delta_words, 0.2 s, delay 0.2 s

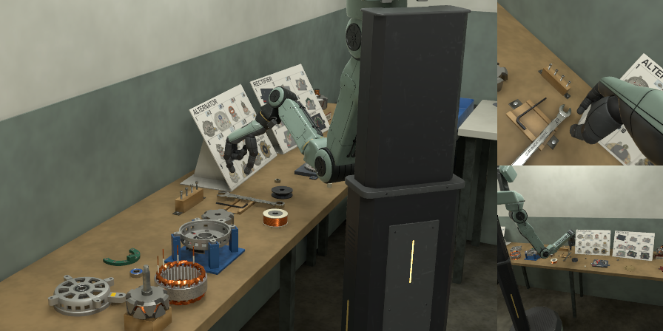R -25 785 2317, -4 100 -4, -97 -3 23, 14, tips 19 32 149, 21 79 150, 8 53 89, -13 49 80. Base. Camera 884, 0 32 95, 100 0 0

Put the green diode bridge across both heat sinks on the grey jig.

R right 1 up 1 close 1t500501500i500500500m500500500r500500500 B515501556
